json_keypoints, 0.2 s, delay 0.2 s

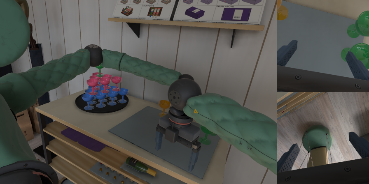R 483 -206 234, 0 0 -100, 0 -100 0, 110. L 928 -12 177, 49 8 -87, 17 -99 0, 108. Base. Camera 81 -407 611, 68 63 -37, 69 -72 6
{"right": {"points": [482.8, -205.9, 353.9, 482.5, -141.1, 233.8, 482.5, -271.1, 234.0]}, "left": {"points": [869.2, -22.2, 280.6, 938.7, -75.4, 176.5, 917.5, 50.7, 176.5]}, "base": [0.0, 0.0, 0.000]}

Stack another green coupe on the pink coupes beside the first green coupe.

{"right": {"points": [483.0, -206.1, 354.2, 482.7, -141.3, 234.1, 482.7, -271.3, 234.3]}, "left": {"points": [878.3, -118.2, 255.5, 948.0, -171.6, 151.7, 927.0, -45.4, 151.4]}, "base": [0.0, 0.1, 0.000]}
